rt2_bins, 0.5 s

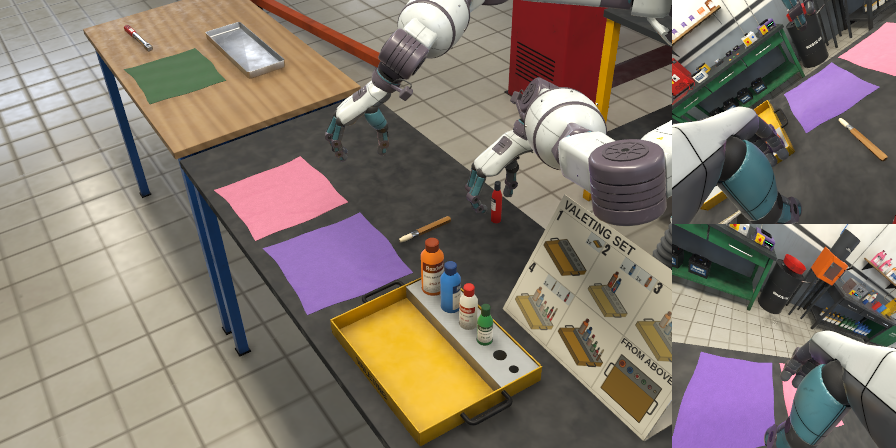R 829 -28 300, -5 -2 -100, 99 -9 -5, 69, tips 21 13 153, 30 102 155, 5 103 154. L 538 57 189, -3 -2 -100, -92 -38 4, 58, tips 21 -19 153, 30 -97 155, 6 -97 154. Base. Camera 884 1460 1288, 1 -78 -63, -99 6 -9

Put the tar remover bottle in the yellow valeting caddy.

0 128 128 128 128 128 128 107 128 128 128 128 128 128 128 128 128 102 43 112 130 124 101 131 128 128 128 128 128 128 128 128 128 128 128 128
